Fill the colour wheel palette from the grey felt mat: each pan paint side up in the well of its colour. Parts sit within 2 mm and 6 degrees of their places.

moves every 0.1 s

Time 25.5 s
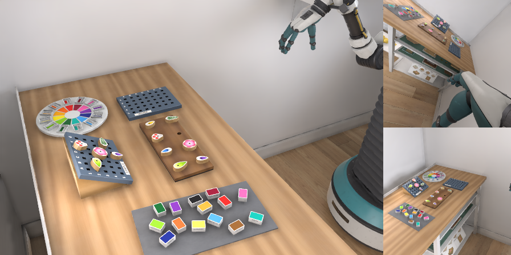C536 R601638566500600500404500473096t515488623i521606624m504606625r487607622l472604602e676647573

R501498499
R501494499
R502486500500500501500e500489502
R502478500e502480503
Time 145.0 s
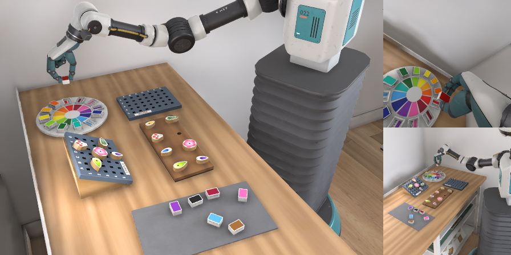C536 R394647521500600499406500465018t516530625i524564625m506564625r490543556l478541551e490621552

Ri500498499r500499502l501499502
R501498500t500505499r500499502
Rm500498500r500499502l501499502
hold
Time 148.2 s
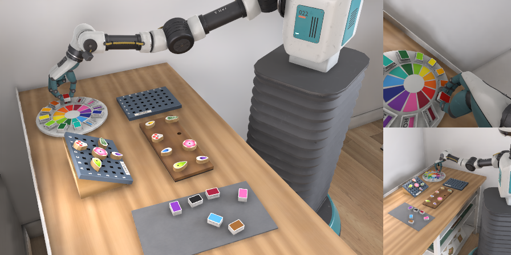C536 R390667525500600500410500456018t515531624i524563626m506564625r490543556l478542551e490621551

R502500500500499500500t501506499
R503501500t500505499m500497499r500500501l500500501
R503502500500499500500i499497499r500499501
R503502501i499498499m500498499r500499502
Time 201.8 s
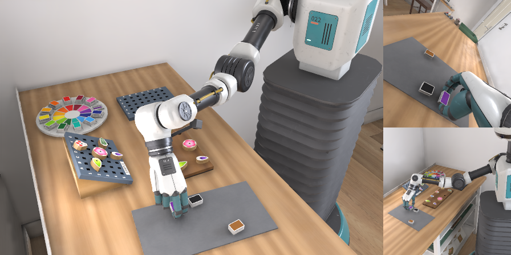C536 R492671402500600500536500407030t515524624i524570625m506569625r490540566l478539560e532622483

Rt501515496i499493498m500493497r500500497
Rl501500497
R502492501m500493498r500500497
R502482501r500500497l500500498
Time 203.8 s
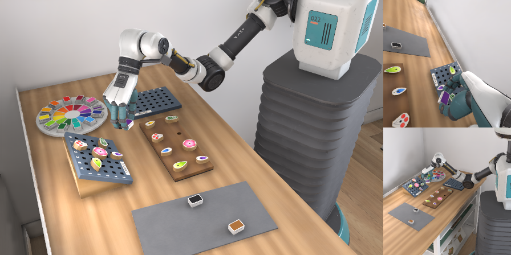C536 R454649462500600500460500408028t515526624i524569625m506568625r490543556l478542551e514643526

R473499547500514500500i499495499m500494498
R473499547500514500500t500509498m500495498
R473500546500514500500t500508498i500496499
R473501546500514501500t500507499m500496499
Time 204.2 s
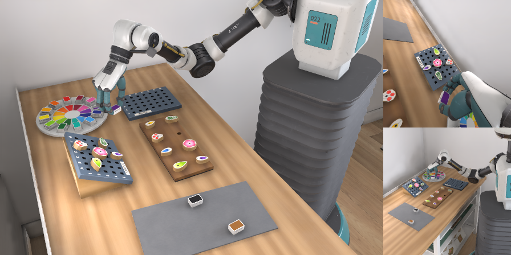C536 R442649481500600500442500418028t515526624i524569625m506568625r490543556l478542551e507640546

R473503547500514501500
R473504547500515500500t500508498
R474505546500516500500
R474507544500517501500i500497500
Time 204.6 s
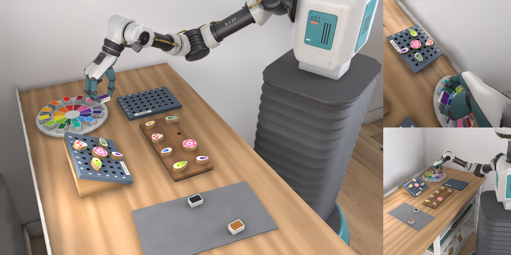C536 R429652501500600500426500433028t515525624i524569625m506568625r490543556l478542551e504633565

R477511540501517501500t501507499r500500501
R482514532500517500500
R489516521500514500500
R495519511500509501500
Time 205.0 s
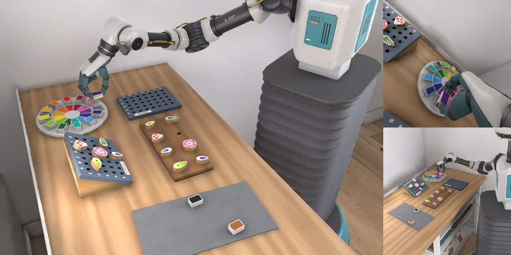C536 R420658514500600500412500452028t515525624i524569626m506568625r490543557l478542551e504631572

R500519503501505501500t500506499i499498499m500497499l501499501
R501515500t500505499r500500501l501499502
R501509500t500504499r500499502
R501504500500500500500r500499502l500499502
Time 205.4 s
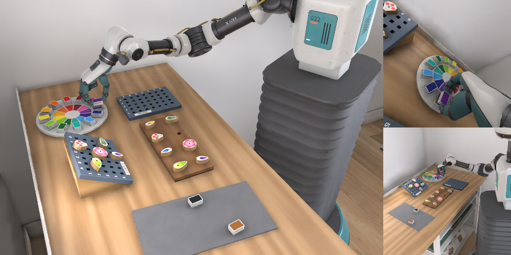C536 R420665515499600501410500456029t515525624i524569625m507568625r490543557l479541552e506634571

R502500500t501506499
Rt501508499i500497500m499496499
Rt501509498r500501499l500501499
R501498500i500496499r500501498
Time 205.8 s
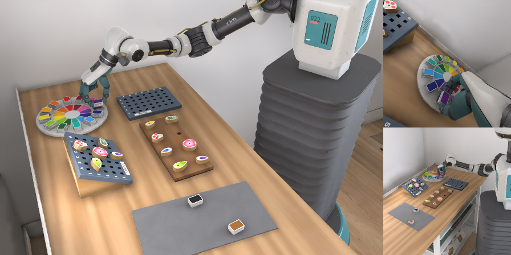C536 R420666515499600501410500456028t515525624i524569626m506568625r490542559l478540553e507635571

Rt500507498l501501498
Rt500506499
Ri500497500l501500500
Rt500508499
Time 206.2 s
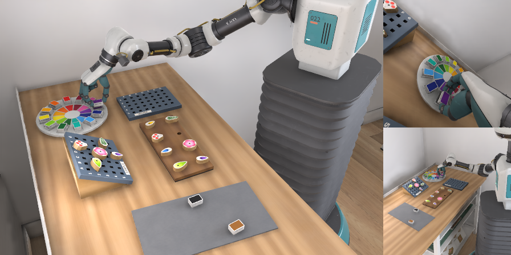C536 R420666515499600501410500456028t515525624i524569625m506568625r490543557l479541552e507635571

hold
Rt500507498
Rt500505499m500497499
Rt500504499i500498499m500498499r500499501l500499501
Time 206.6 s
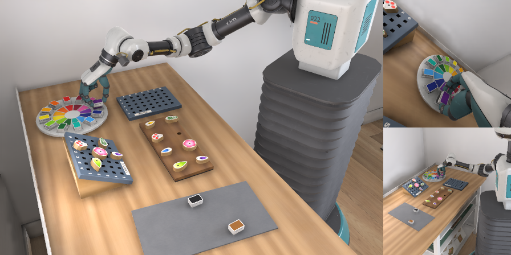C536 R420666515499600501410500456028t515525624i524569626m506568625r490543557l479541552e507635571

Rt500504499r500499503l500499502
Rt500504499l500499503
Rt500506499
R501498500500499500500t500509498i499496499m500496499l501500500
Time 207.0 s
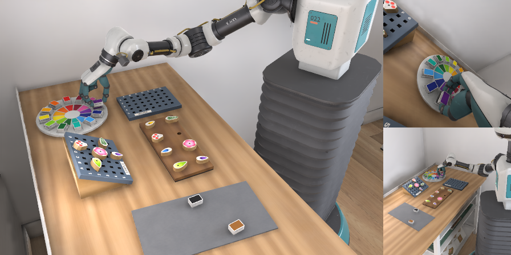C536 R420666515499600501410500456029t515525624i524569625m506568625r490542560l478540555e507635571

R500500499500497500500t501510498m500495499r500501498l500501498
R498503498500495500500
R499504498r500501497l500501498
R501503499500498500500l500501498
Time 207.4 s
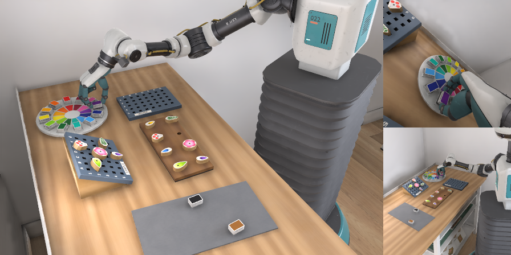C536 R419667514500600501412500452028t515525624i524569625m506568625r490543558l478541553e506635570

R502502500
R502501501t500508499r500500499
Rm500496499
R501498500
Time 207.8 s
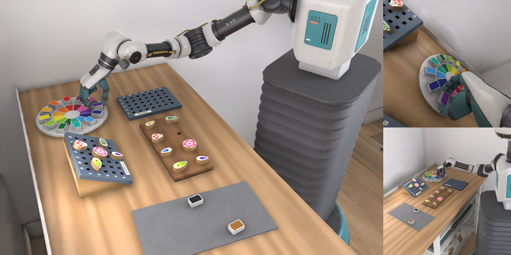C536 R419669514500600501413500451028t515525624i524569625m506568625r490543557l478542551e507635570

Ri500497500
R501498500t500506499i500498500m500497499r500500501l501500501
Rt500505499l501499502
Rt500503500i500499500m500499500l500500501
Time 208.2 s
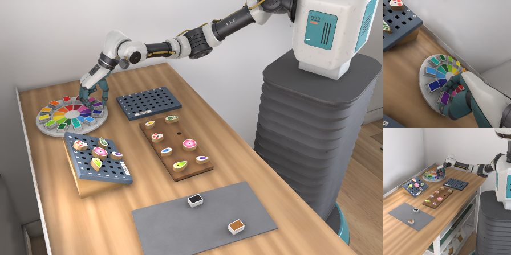C536 R419669514500600501413500451028t515525625i524569625m506568626r490543557l478541552e507635570

Rt500501500i500500499m500499500r500500499l499500499
Rt500498500i500502500m500502500
Rt500496500i500504500m500504500l500500499
Rt500494499i500507500m500508499r500499502l501500501
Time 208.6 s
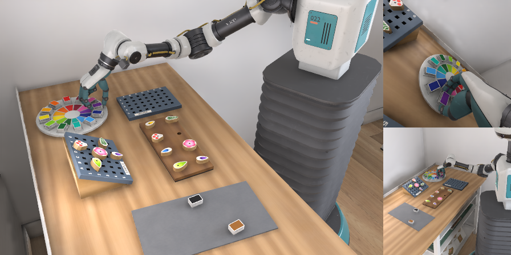C536 R419669514500600501413500451033t515522625i524571625m506570626r490542557l477541551e507635570

Ri500504500m500506499r500500504l501498503
Rt500498500m500503500r500499504l501498506
Rr500497504l500499504
R502493500r500498504l500500502
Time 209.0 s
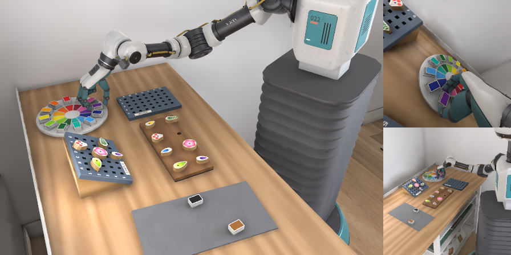C536 R419669514500600501413500451042t515518625i524575625m506575625r490541561l478540556e507635570

R502484500r500498503l500500502
R501471500r500500502
R502460500r500500502
R504455499l501500502
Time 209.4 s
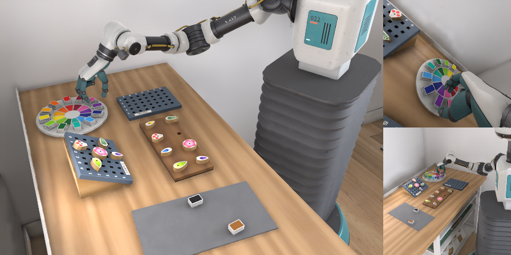C536 R419659514500600501413500451041t515518625i524575625m506575626r490539564l478539558e504631571

R507456498499500500500r500501501
R510464496r500501501
R512472494
R513481493
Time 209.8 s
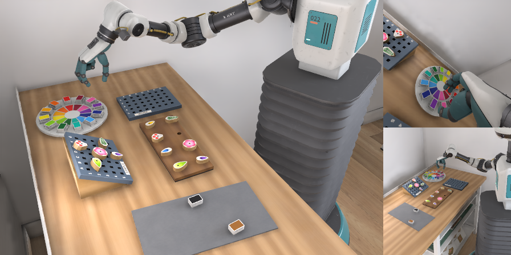C536 R422644513499600500413499451041t515518625i524575625m506575626r490540566l479540560e501626573

R512488494
R509494496
hold
hold
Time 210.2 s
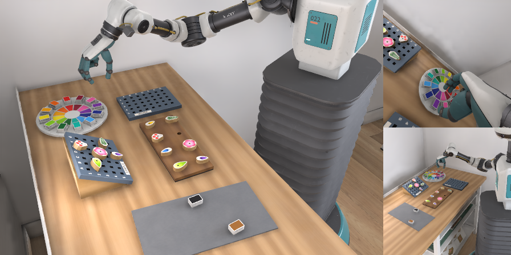C536 R426641511500600500413500451041t515518625i524575625m506575626r490540566l479540560e501626573

hold
hold
hold
hold
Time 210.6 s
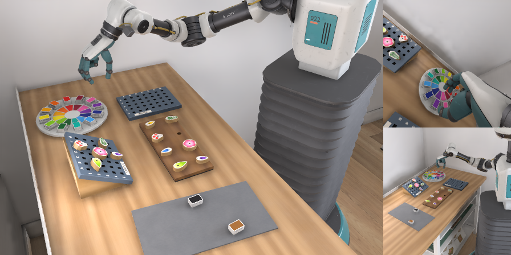C536 R426641511500600500413500451041t515518625i524575625m506575626r490540566l479540560e501626573

hold
hold
hold
hold
